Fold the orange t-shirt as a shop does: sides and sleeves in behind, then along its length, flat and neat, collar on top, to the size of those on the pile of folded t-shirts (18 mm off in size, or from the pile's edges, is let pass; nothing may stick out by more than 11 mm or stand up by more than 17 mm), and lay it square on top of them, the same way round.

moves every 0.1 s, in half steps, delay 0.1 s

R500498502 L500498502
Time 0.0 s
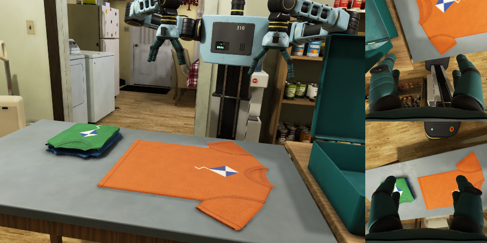C517 R485523527500600500594500466112t519434631i519566631m481566631r481434631e444479591 L576525483500600500406500534112t519566631i519434631m481434631r481566631e646482513

B501496501
B504485505
R498500502 B507471511
B510458516
L486498505 B513449518
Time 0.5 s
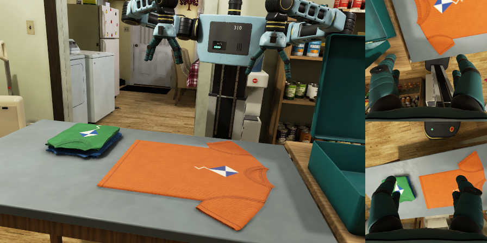C517 R478523526499600500595501469112t519434631i519566631m481566631r481434631e434479589 L570525484499600500405499531112t519566631i519434631m481434631r481566631e637482516

B515444520
B515445520
B513449519
B510458516
B507470511
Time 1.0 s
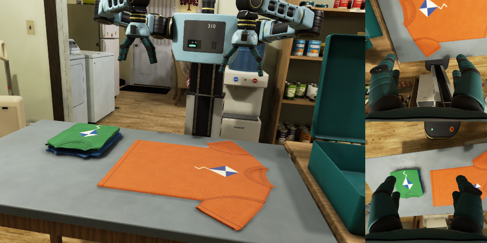C517 R454524522500600500597500475112t519434631i519566631m481566631r481434631e407479581 L549525487500600500403500525112t519566631i519434631m481434631r481566631e616482524

B504484506
B504494502
B510497502
B520493504
B530488507
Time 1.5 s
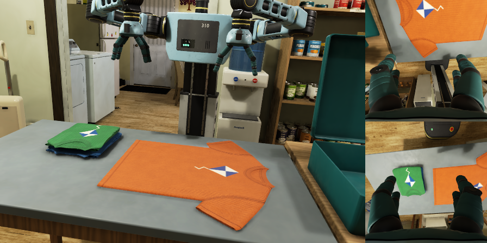C517 R452522520500600500597500477112t519434631i519566631m481566631r481434631e403479578 L547524486500600500403500523112t519566631i519434631m481434631r481566631e612482524

B538483509
B544480511
B549479512
B552478512
B552478512
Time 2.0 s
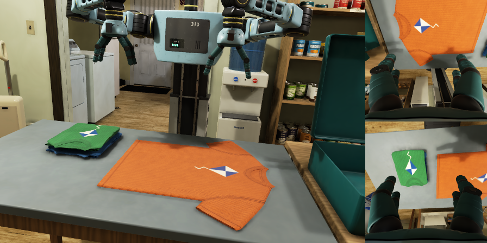C517 R439523497500600500598500480112t519434631i519566631m481566631r481434631e391479556 L536525467500600500402500520112t519566631i519434631m481434631r481566631e602482508

B550479512
B546481512
B541483510
B534485508
B525489506
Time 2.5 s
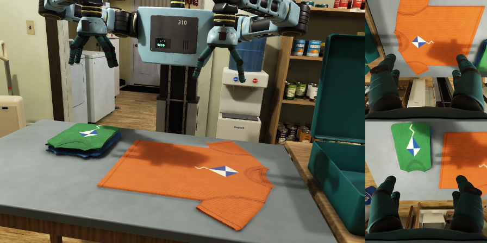C517 R428523471500600500599500484112t519434631i519566631m481566631r481434631e377479529 L526525445500600500401500516112t519566631i519434631m481434631r481566631e590482490

B515494504
hold
hold
hold
hold
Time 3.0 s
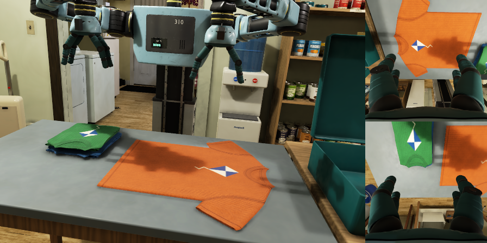C517 R427523467500600500599500485112t519434631i519566631m481566631r481434631e374479521 L525524442500600500401500515112t519566631i519434631m481434631r481566631e587482484

hold
hold
hold
hold
R506498501500498500500t500502500i500498500m500498500r500502500 L506498501500498500500t500498500i500502500m500502500r500497500
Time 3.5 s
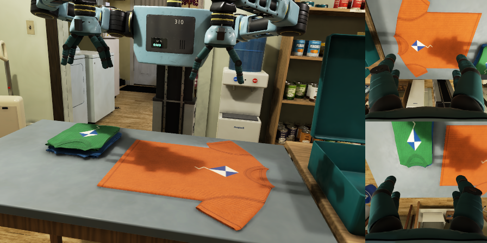C517 R427523466500600500599500485112t519434631i519566631m481566631r481434631e374479520 L525525441500600500401500515112t519566631i519434631m481434631r481566631e587482484

R510500495500494500500t500512500i500488500m500488500r500512500 L510500497500494500500t500488500i500512500m500512500r500488500
R515504487500488500500 L517502490500488500500t500488500i500512500m500512500r500488500
R520506480500484500500t500511500i500489500m500489500r500511500 L523504488500484500500t500489500i500511500m500511500r500489500
R526506476500480500500t500511499i500490499m500490499r500510499 L529506485500480500500t500489500i500511500m500511500r500489500
R532508473500476500500t500511500i500489500m500489500r500511500 L535508483500476500500t500489500i500511500m500511500r500489500
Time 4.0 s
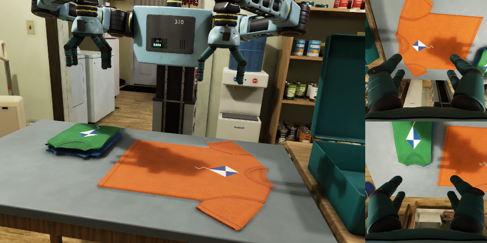C517 R430524463500600501600500493086t519449631i519552631m481552631r481448631e376479517 L528525439500600501400500507087t519551631i519448631m481448631r481552631e588482485

R537512468498470500500t500511500i500489500m500489500r500511500 L540512478500470500500t500489500i500511500m500511500r500489500
R541518462498466500500t500512500i500488500m500488500r500512500 L546516474498466500500t500489500i500511500m500511500r500489500
R545524460498462500500t500512500i500489500m500489500r500511500 L550522471498462500500t500489500i500511500m500511500r500489500
R546530458500460500500t500512500i500489500m500489500r500511500 L550526471498460500500t500489500i500511500m500511500r500489500
R546534458498460500500t500505500i500489500m500489500r500511500 L550532473500458498500t500495500i500511500m500511500r500489500
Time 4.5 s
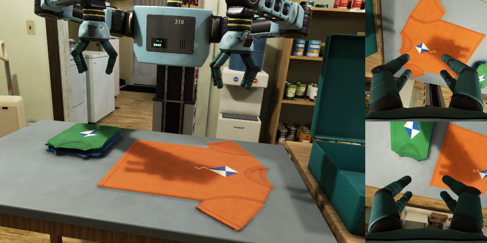C517 R438528455500600501599500516052t519468631i519536631m481536631r481464631e383480508 L537529434499600500401499484053t519533631i519464632m481464632r481536632e591484487

R545538460498458500500t500504500i500495500m500495500r500505500 L548536474500458498500t500495500i500505500m500505500r500495500
R541542462498458498500i500499500m500499500r500501500 L546540476500458498500t500499499
R539544464498458498500t500509499i500490498m500490498r500510498e539514468 L544542476498458500500t500490498i500512497m500512497r500488497
R537548466498458498500t500501500i500498500m500498500r500502500 L542546478498458500500t500499499i500502499m500502499r500498499
R535552469498458500500i500499500m500499500r500501500 L538548478498458500500t500492499i500513497m500513497r500487497
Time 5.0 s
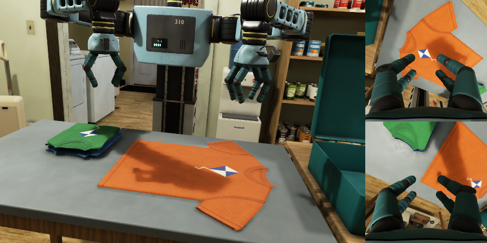C517 R445535448500600501591500541036t519475631i519527631m481527631r481473631e390483502 L545536429500600500409500459036t519526630i519474631m481474631r481526631e593486488

R531556471498458500500 L536554481500458500500t500503501i500497501m500497501r500503501
R530558473498458500500 L532556481500458498500
R528560475500458500500 L531560483500458498500
R524562478500458500500 L527560486498458498500
R522566480500458500500 L525562488498458500500
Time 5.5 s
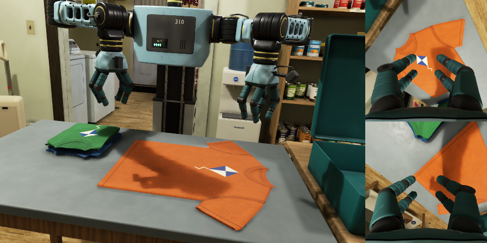C517 R452548441500600501574500568040t519472631i519528631m481528631r481472631e399489496 L553549424500600501426501432039t519528631i519473631m481473631r481527631e593491489

R520566482498458498500 L523564488498458500500
R519568484498458498500 L519566490500458500500
R515570487498458498500 L517568492500458500500
R513572489498458500500e531532489 L513570493498458500500
R509572491498458500500e526530494 L512572495498458498500
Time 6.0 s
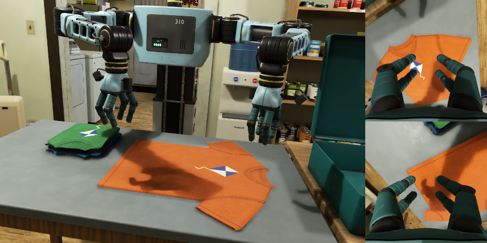C517 R456562437500600501551499586040t519472631i519528631m481528631r481472631e405496493 L557562421500600501449500414039t519528631i519472631m481472631r481528631e593495488

R508574495498458500500e526530494 L508572497498458498500
R506574495498460498500 L506572499498460500500e487522491
R504574498498464498500 L504572500500464500500e483522490
R500572500498468500500 L502570500500468500500
R498572502500476500500 L500570502500476500500
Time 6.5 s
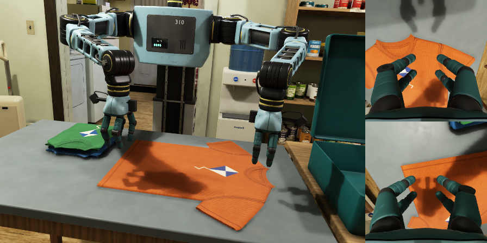C517 R457577436500600500526500597040t519472631i519528631m481528631r481472631e409502493 L558577420500600500474500403039t519528631i519472631m481472631r481528631e590500486

R498568502500482500500 L498568504498482500500
R498564504500488500500 L498564504498488500500
R498556504498490500500 L498556502498490500500
R498544502 L498544502
R498534502498494500500 L498532502500494498500
